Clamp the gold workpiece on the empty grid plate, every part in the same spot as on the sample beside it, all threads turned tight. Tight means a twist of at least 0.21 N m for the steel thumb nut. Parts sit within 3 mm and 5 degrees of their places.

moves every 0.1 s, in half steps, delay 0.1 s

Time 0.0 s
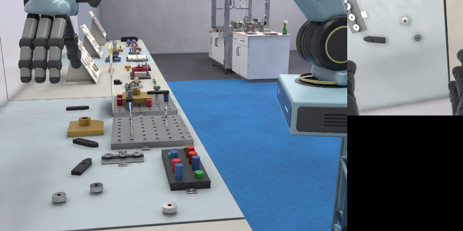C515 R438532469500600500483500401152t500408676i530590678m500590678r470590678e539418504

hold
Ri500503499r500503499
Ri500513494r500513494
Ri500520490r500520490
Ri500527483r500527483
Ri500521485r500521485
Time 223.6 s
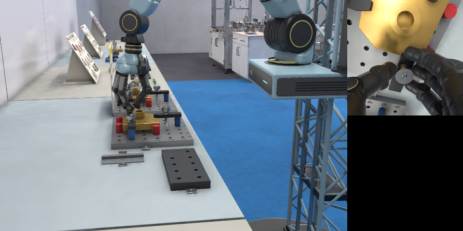C515 R463584596492600496409491459023t500475676i530507678m500521678r470510678e536421587

Rt500514495i500493497m500493498r500495497
Rt500519493i500491496m500490497r500493496
Rt500516494
R498498499500504500500t500517493i500495498m500488496r500492497
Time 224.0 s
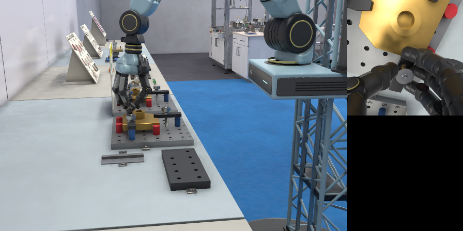C515 R463584596492600496409491459019t500478675i530501676m500520678r470508677e536421587

R496498498500534500500t500518492i500496498m500487495r500491496
R495498497500570500500t500521491i500496498m500485495r500490496
R495498497500590500500t500522490i500496498e505512431
R494498499500594500500i500498499r500487494
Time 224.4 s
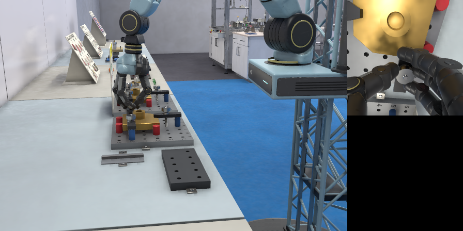C515 R463584596492600498402492483018t500479675i530496673m500520678r470509677e536422582

R493498501500594500500t500521491
R493500505500592500500r500482492
R496500507501590498500t500518492r500479491e501530427
R498500508501580498500e500532433
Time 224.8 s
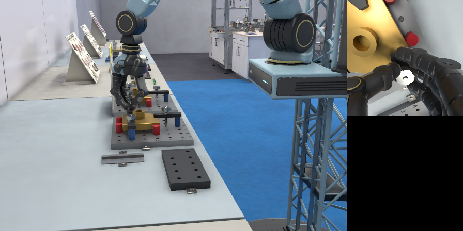C515 R461584595492600504413492548015t500481674i530494672m500520678r470513679e537426568

R497500505500570500500m500484494r500484493e500530442
R499500506500568500500
R501502507501568498500
R503502508501568498500m500485494r500480491
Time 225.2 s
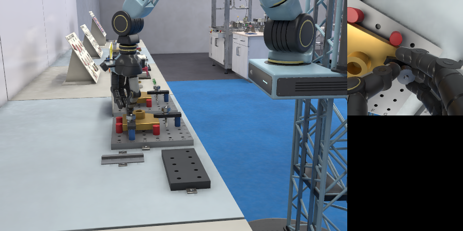C515 R460584596495600507450492586016t500480674i530494672m500520678r470513679e537432555

R507502508501568498500
R511502505501568498500m500490495r500476489
R513502504499568497500t500520491m500489496r500481493
R508502506498566499500m500486495r500486494e494534463
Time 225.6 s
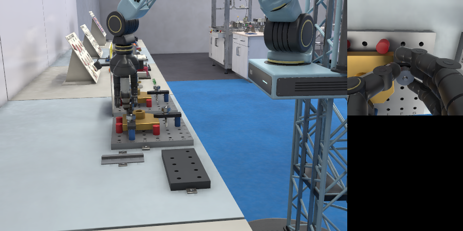C515 R459584597500600509497491600015t500481674i530494672m500519678r470513679e535439546

R508502506501566498500e492536462
R511502505501568498500e492534467
R513502502499562497500m500488495r500482493e493528474
R514502498498538499500e497518483
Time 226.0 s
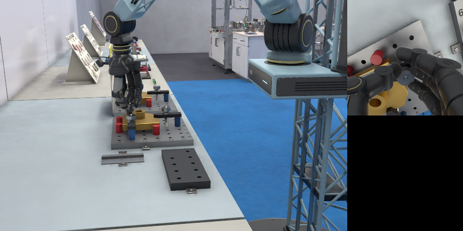C515 R459583599503600508544491589011t500483674i530494672m500517678r470516680e533446539

Re502506492
hold
hold
Rt500513494m500493497r500485495
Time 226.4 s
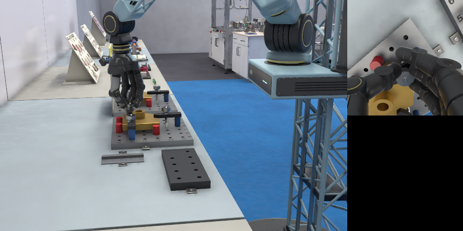C515 R459583600504600507557492582010t500483674i530494672m500516677r470517680e533448537

Rt500504499m500498499r500496499
Rt500499500m500501500r500501500
R513500491i500501500
Rt500500499i500502500m500499499
R508500497t500500499r500501500
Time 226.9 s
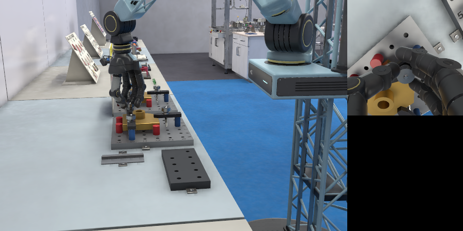C515 R460583599504600507558492581019t500480674i530494672m500522679r470518680e533448537

R506490496t500498500i500504501m500499499r500504500
R506472496t500493500i500513503m500503499r500508499
R504448500t500487501i500518504m500508499r500510499
R501430503t500485501i500525504m500512500r500511499
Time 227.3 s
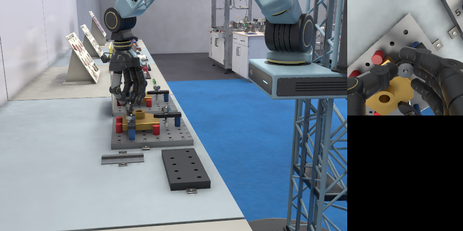C515 R461579598505600507558492581025t500475674i530503674m500523678r470523680e535446537

R499416502t500486501i500526503m500512500r500511499
R500408500t500487501i500525502m500511501r500511499
R500422500t500488500i500520501m500511500r500511499e531474505
R501448503t500487500i500516500m500512500r500511499
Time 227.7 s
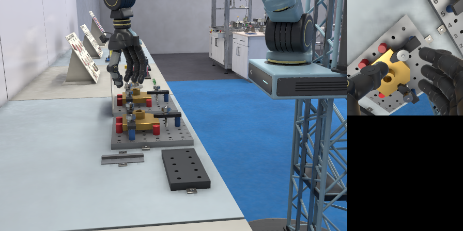C515 R461560599504600507558492581055t500459676i530533678m500538678r470536678e544438540

R500476500t500492500m500508500
R500492500t500496500m500503500r500504500
hold
Rt500501500m500499500
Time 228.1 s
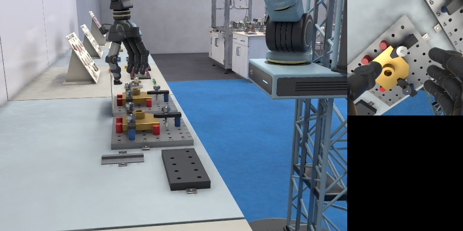C515 R461555599505600507558492581073t500450676i530545678m500546678r470545678e547436540

Rt500502500
hold
hold
hold
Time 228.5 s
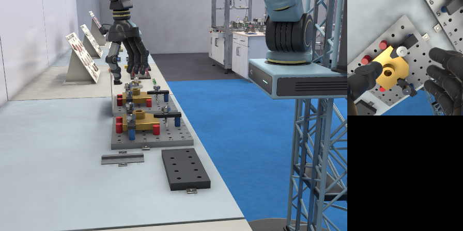C515 R461556599505600507558492581071t500451676i530545678m500546678r470545678e546436540

hold
hold
hold
hold
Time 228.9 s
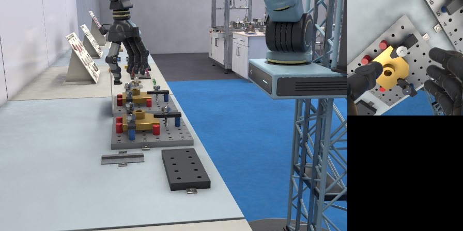C515 R461556599505600507558492581071t500452676i530545678m500546678r470545678e546436540

done
